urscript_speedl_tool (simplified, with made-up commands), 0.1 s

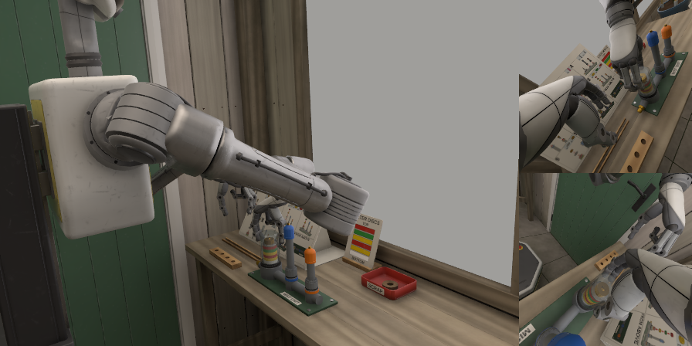R -1 458 1195, 3 100 0, -77 2 64, 61, tips 12 12 134, 25 89 135, 7 89 135, -11 43 71. L -99 403 1313, 5 100 0, -100 5 -4, 59, tips 12 -13 134, 26 -88 135, 7 -88 136, -11 -44 71. Base. Camera 585, -1 21 98, 100 7 0

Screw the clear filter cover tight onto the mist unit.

right: speedl(in_tool([0.000, 0.000, 0.000, 0.01, -0.01, -2.16]), a=5)
right: rq_move(105)
right: set_thumb([0.000, 0.000, 0.000])
right: set_index([0.000, 0.000, 0.000])
right: set_middle([0.000, 0.000, 0.000])
right: set_ring([0.000, 0.000, 0.000])
left: speedl(in_tool([0.000, 0.000, 0.000, 0.00, 0.00, 0.00]), a=5)
left: rq_move(109)
left: set_thumb([0.000, 0.000, 0.000])
left: set_index([0.000, 0.000, 0.000])
left: set_middle([0.000, 0.000, 0.000])
left: set_ring([0.000, 0.000, 0.000])
set_base([0.000, 0.000, 0.00])
